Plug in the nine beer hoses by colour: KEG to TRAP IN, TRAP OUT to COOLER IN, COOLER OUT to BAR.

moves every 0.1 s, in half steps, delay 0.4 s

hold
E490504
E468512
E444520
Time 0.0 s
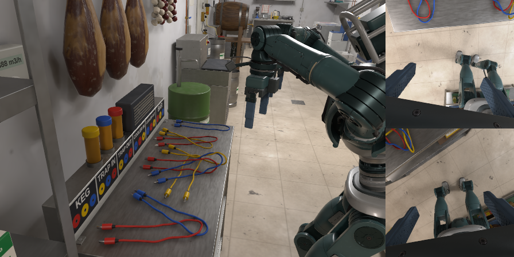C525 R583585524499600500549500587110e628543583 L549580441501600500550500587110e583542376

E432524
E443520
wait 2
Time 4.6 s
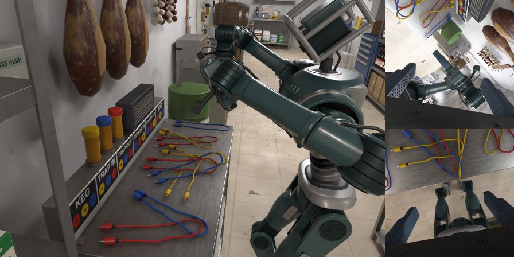C525 R531585505499600500519500598110e555543575 L518556453492524597434426513110e578565355

L404468455584480403500
L400498454583484399500
L399530460580490395500
L405562471577496392500
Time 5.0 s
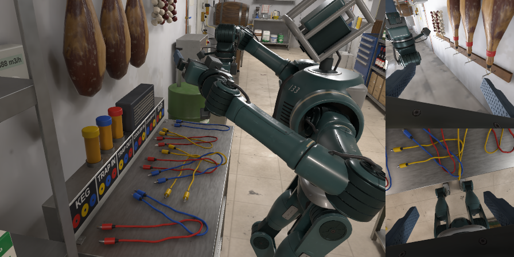C525 R531585505499600500519500598110e555543575 L504541450471478593409477467110e576575355

L416588487574500386500
L431604503574504384500
L450602514570506387500e469528518
L466596516566504394500e474512513
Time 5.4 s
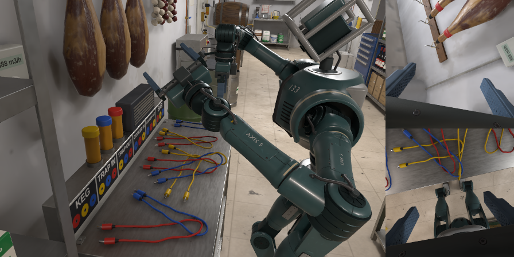C525 R531585505499600500519500598110e555542575 L483543441438463569430566473110e571588357

L477598519556498400500e472502513
L484614521544492400500e468500516
L492626520531484405500e465498519
L503628516516480414500e467498518
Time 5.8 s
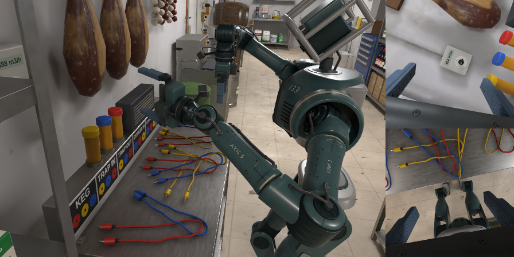C525 R531585505499600500519500598110e555543575 L468567443419496558516594529110e563597362

L514620512508480423500e469498518
L522606506503478428500e469496518
L529592503498478435500e471496518
L535580500494478444500e473492517
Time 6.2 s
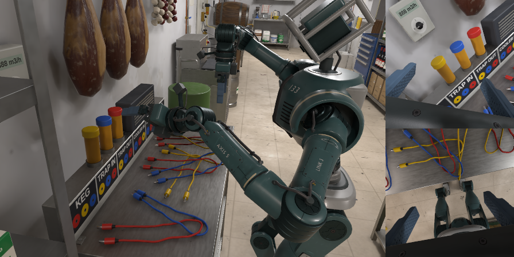C525 R531585505499600500519500598110e555543575 L467593448425538554566553554110e556597365

L536568495491478451500e476490515
L533556492490480457500e478490514
L531544490489482463500e482492512
L529534491491484471500e484492511
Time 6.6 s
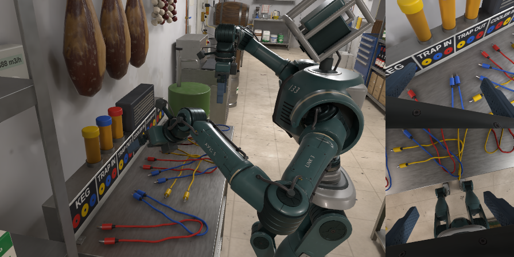C525 R531585505499600500519500598110e555543575 L472612449442568545573520565110e551596368

L522524490492488477500e487492508
L517518491493492483500e491494506
L511512496494494489500
L506506499497496494500
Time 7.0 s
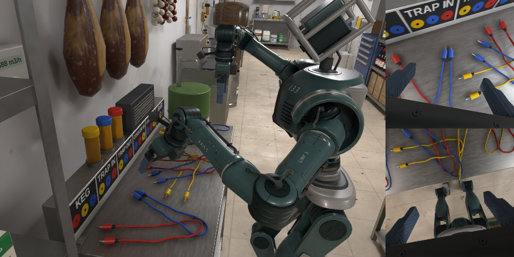C525 R531585505499600500519500598110e555543575 L480624447461587531566503575110e546594372

hold
hold
L486510503500500500460
L469522506500500500460
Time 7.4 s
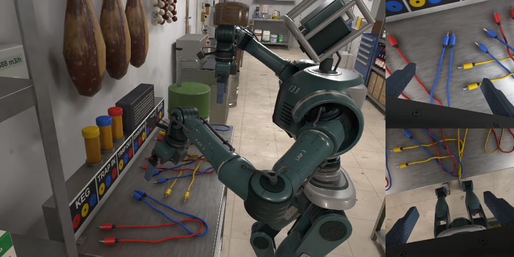C525 R531585505499600500519500598110e555543575 L483627446468591525562500578110e544593373

L457538508500500500460
L453548509500500502460
L461556507500500502460
L474562505500500500460
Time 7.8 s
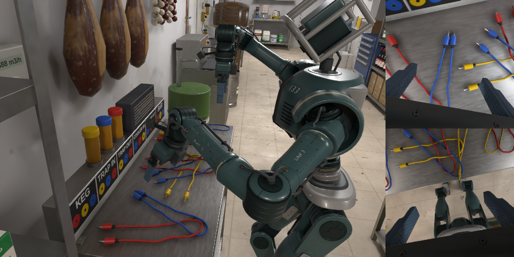C525 R531585505499600500519500598110e555543575 L481629446468591525562500578102e543593374

L486554503500500500462
L494542501
L498522500
hold
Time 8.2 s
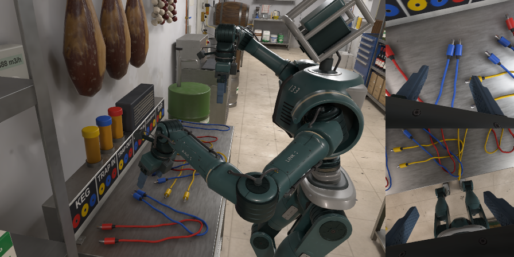C525 R531585505499600500519500598110e555543575 L472640448468591525562500578066e540598378

hold
hold
hold
L493512505500506500488
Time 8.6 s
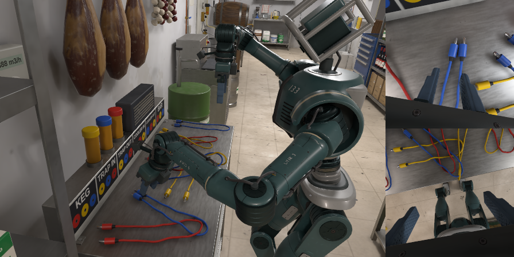C525 R531585505499600500519500598110e555543575 L471648448468591525562500578032e540601380

L486526511500512500500
L486540513500512500500
L490544510500510500500
L495544505
L496538503
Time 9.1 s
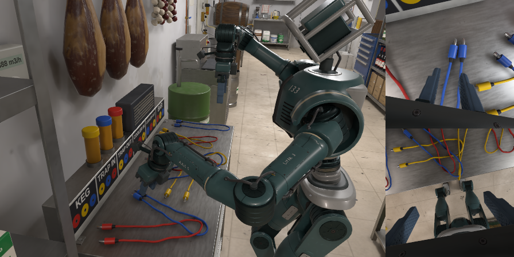C525 R531585505499600500519500598110e555543575 L470649449469591526564500576027e540602380

L500530500
L500520500
hold
L500502500
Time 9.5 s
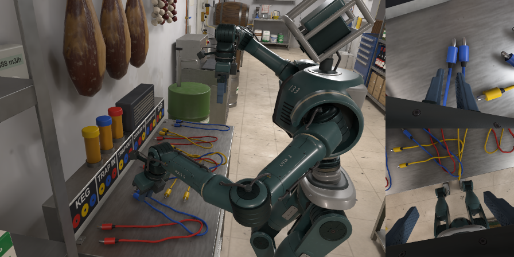C525 R531585505499600500519500598110e555543575 L468659451471591528569500573020e539605383

L500500500500500500480
hold
hold
hold
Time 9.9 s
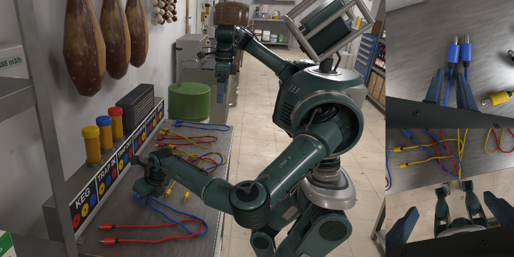C525 R531585505499600500519500598110e555543575 L468662451471591528569500573020e539607384

hold
hold
hold
hold
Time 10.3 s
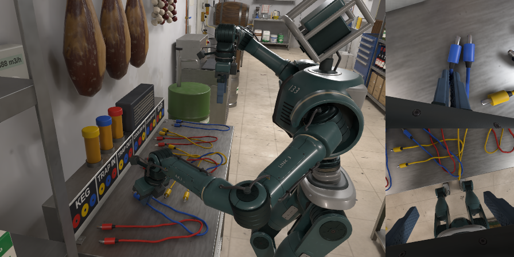C525 R531585505499600500519500598110e555543575 L468662451471591528569500573005e539607384

L497494494
L490488488
L482488479e499486494
L474492472
L474498470
L477502474
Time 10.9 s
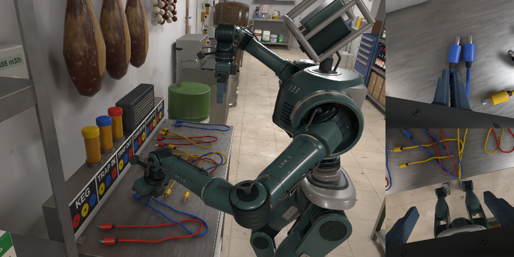C525 R531585505499600500519500598110e555543575 L467661450471591528569500573005e539606384

L482506481500500502500
L488508488500500502521
L495508495
L498502498
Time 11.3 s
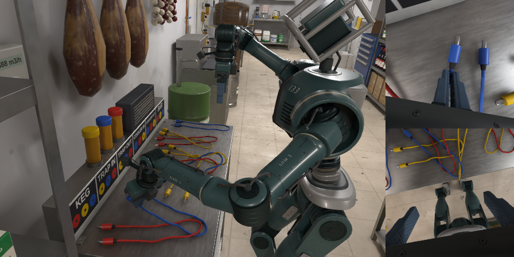C525 R531585505499600500519500598110e555543575 L462661444471592528569500573005e538605383

L500500500
L500498500
L497490507500496500500
L494480513500492500500
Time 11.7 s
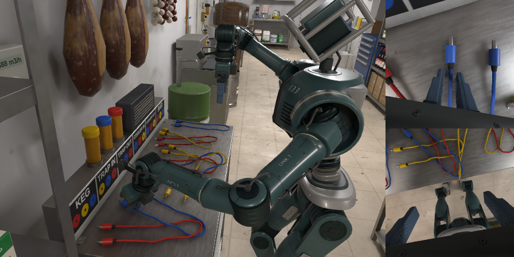C525 R531585505499600500519500598110e555543575 L460662442470591528569500573024e538605384

L493480518500492500500
L493486518500492500500
L496494511500494500500
hold
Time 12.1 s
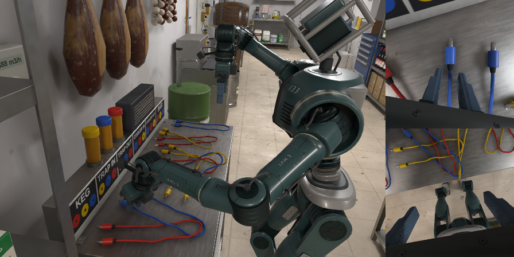C525 R531585505499600500519500598110e555543575 L460660443469591527567500575026e537605384

hold
L490506502500494500500
L482512503500488500500
L480514504500486500500
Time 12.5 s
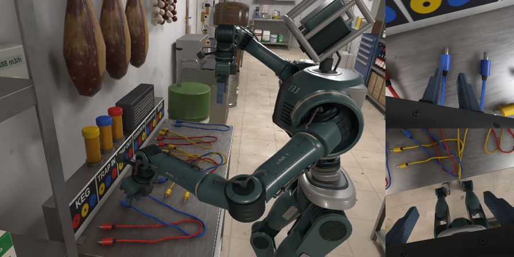C525 R531585505499600500519500598110e555543575 L459658446468591526563500577026e536604386

L480516502500486500500
L486516501500490500500
L492516501500494500500
L496510501
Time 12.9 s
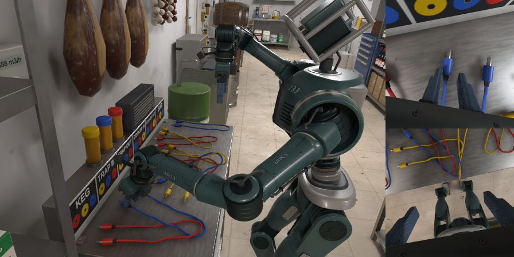C525 R531585505499600500519500598110e555543575 L456660446467591523558500582026e535605389

hold
hold
hold
L500506500
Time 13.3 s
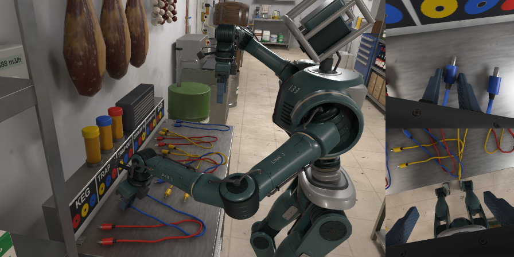C525 R531585505499600500519500598110e555543575 L454663446466591522553500585026e534607391

L500508500
L500510500
hold
hold
L500506500
L500504500500500500474
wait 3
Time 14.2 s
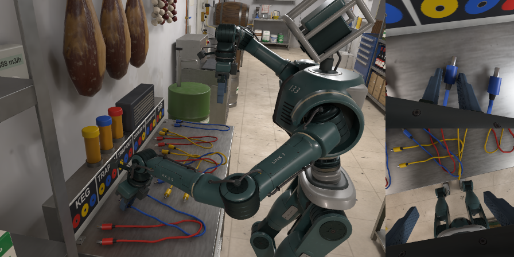C525 R531585505499600500519500598110e555543575 L454663446465591522553500584026e534607391

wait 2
L500490498500498500500
L499474496500496500500
L498456488500488500500
L500450480500480500500
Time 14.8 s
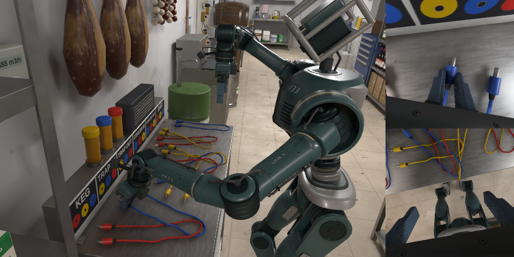C525 R531585505499600500519500598110e555543575 L454663447465591522553500584016e534607391

L499452472500474502500
L498460468500470502500
L493466463500468500500e503478485
L487472462500470500500
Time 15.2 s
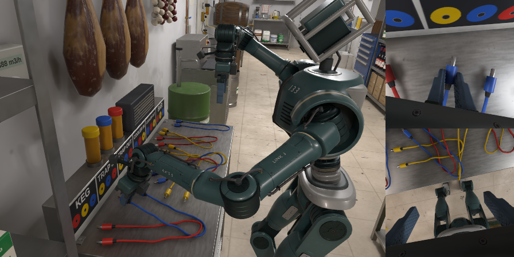C525 R531585505499600500519500598110e555543575 L453655444463591519546500589016e534604389

L473484464500478500500
L460494471500486502500
L461502485
L469504496
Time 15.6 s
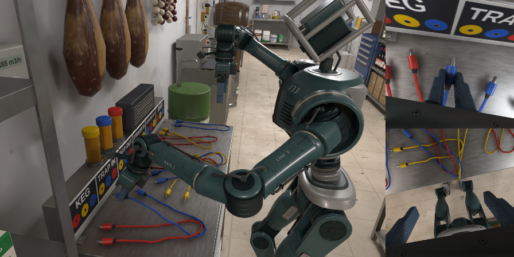C525 R531585505499600500519500598110e555543575 L452648437460591511527500596016e535601386

L482502499
hold
hold
hold
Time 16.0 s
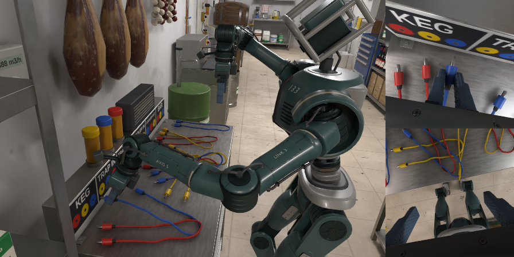C525 R531585505499600500519500598110e555543575 L444647432458591508519500598016e532600390

hold
L496506501
L490514502
L489516504500500498500
L487510505
L487504505
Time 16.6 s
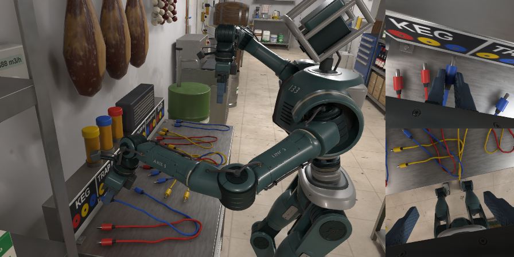C525 R531585505499600500519500598110e555543575 L443647432458590508519500598016e531600390

L488500502
L490500502500502502500
L490500502
L490500502
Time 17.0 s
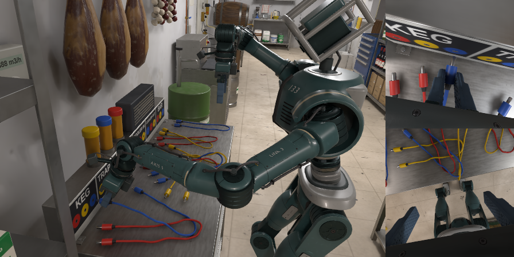C525 R531585505499600500519500598110e555543575 L441650433459591508519500598016e530601394

L490498502
hold
hold
L486500503
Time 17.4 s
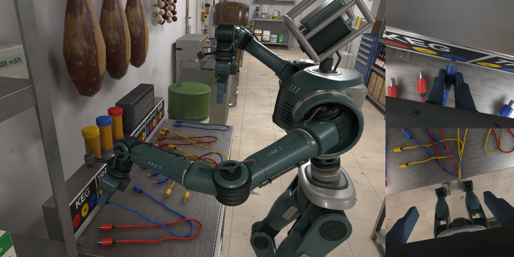C525 R531585505499600500519500598110e555543575 L439650433459591508520500598016e529601395

L478500504
L474500505501498504500
L474502505
L471502506503500506500
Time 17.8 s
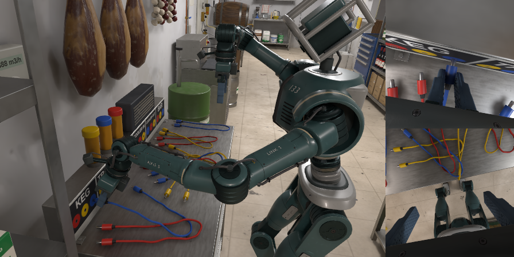C525 R531585505499600500519500598110e555543575 L438651433459591508520500598016e528600397

L469502506
L467502506501500508500
L465502507
L469502506
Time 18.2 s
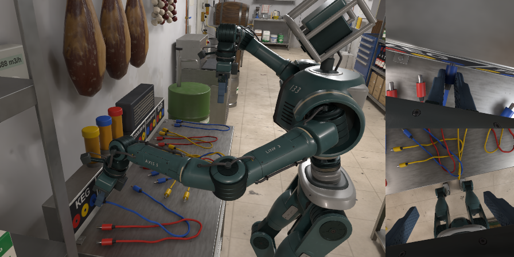C525 R532585505499600500519500598110e555543575 L437651434460591507519500598016e527600399

L472502505
L480500504
L490500502501500506500
L496500501501500504500
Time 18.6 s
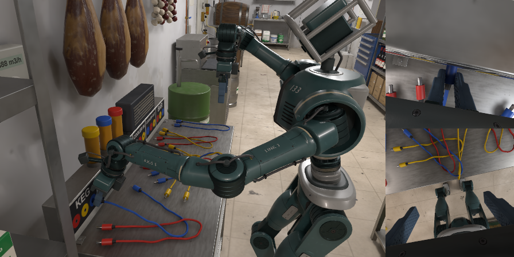C525 R532585505499600500519500598110e555543575 L436651434461592508519500598016e526600401

L500500500
hold
L500498502500500502500
hold
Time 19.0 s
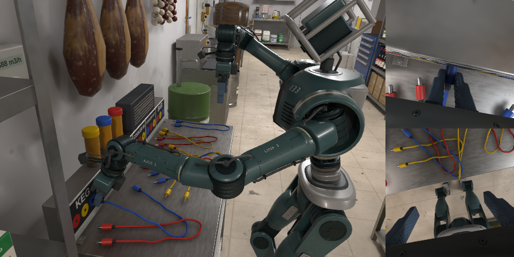C525 R531585505499600500519500598110e555543575 L436651434460591508519500598016e526600400

hold
L500498500500500502516
hold
hold
L502502498500500500500
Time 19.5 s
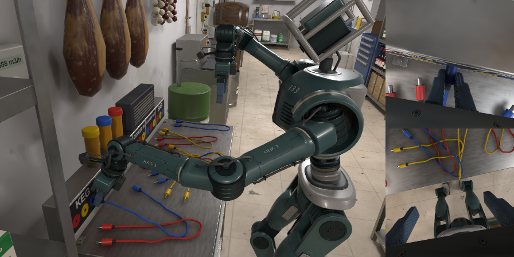C525 R531585505499600500519500598110e555543575 L436651434460591508519500598016e527600399

hold
L500500500
L502490500
L508472499
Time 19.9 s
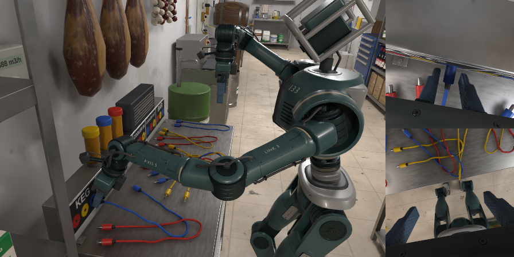C525 R531585505499600500519500598110e555543575 L436650434459591508519500598032e527600399

L522456496
L536442495
L550446507500506500500e520480456
L561462533500514498500
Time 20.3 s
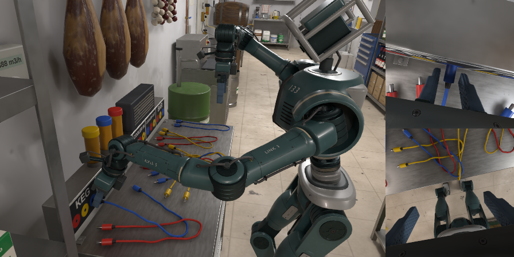C525 R531585505499600500519500598110e555543575 L436649434459591508519500598032e527600398

L558482560500522498500
L546500583500530498500
L536512593500532498500
L530520596500534498500
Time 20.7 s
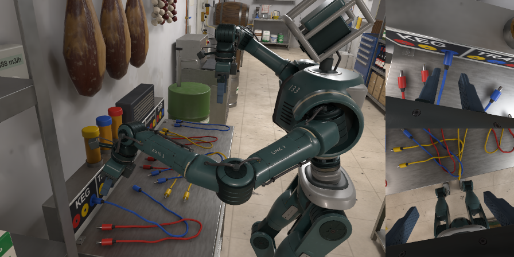C525 R531585505499600500519500598110e555543575 L445638435459591509522500597032e530597391

L527532589500530498500
L523546577500526500500
L514552554500520500500e494518523
L507550529
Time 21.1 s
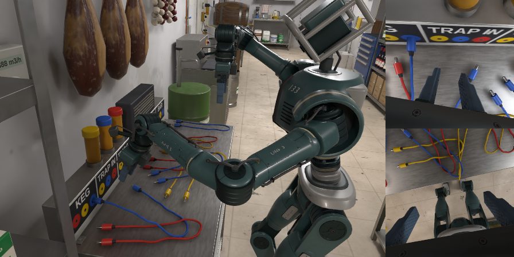C525 R531585505499600500519500598110e555543575 L454637453463591517543500590032e530598392

L505536513500504500500
L503518504
hold
hold
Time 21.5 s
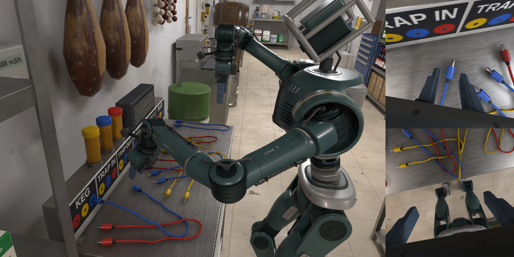C525 R531585505499600500519500598110e555543575 L459647467467591523558500582032e528602399

hold
L498514500502502500500
L498528500502504500500
L498538500500504500500
L498538500500504500500
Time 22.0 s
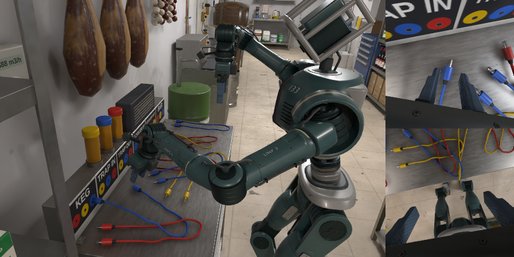C525 R531585505499600500519500598110e555543575 L459651468467591524559500581032e528604400

L500534500
L500528500
L500522500
L500516500
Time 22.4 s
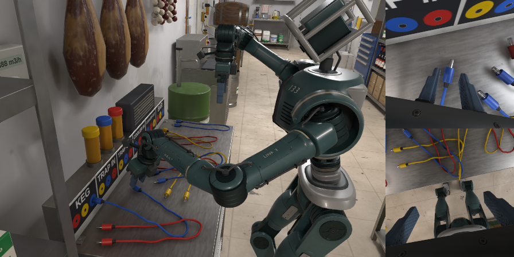C525 R531585505499600500519500598110e555543575 L459658468468591525561500579032e529607400

L500508500
L500504500500500500468
hold
hold
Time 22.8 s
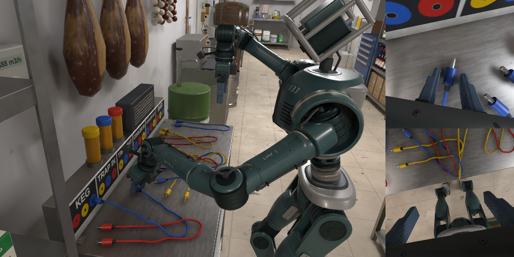C525 R531585505499600500519500598110e555543575 L459663468468591525561500579032e529609401

hold
hold
hold
hold
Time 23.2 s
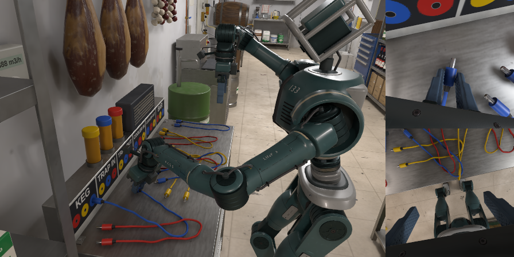C525 R531585505499600500519500598110e555543575 L459663468468591525561500579017e529609401

hold
L500490498
L499476496500496500500
L499462492500488500500
L500462490500482500500
L497466486500476500500
L497472482500470500500
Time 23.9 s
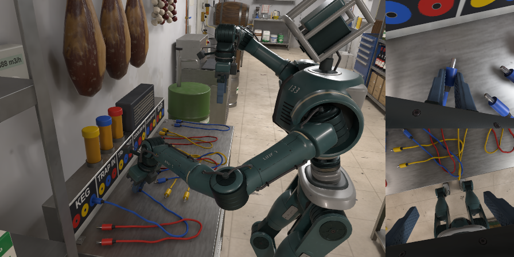C525 R531585505499600500519500598110e555543575 L459661468468591525561500579016e529609401

L496476480500468500500
L494482481500468500500e497488496
L490484479500468500500
L484486479500470500500
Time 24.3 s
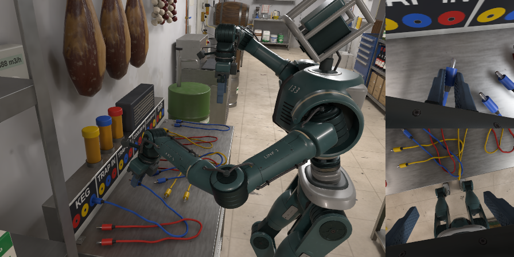C525 R531585505499600500519500598110e555543575 L458653465464591519545499589016e529606399

L470494481500480500500
L459502485500490500500
L460504493
L469504500
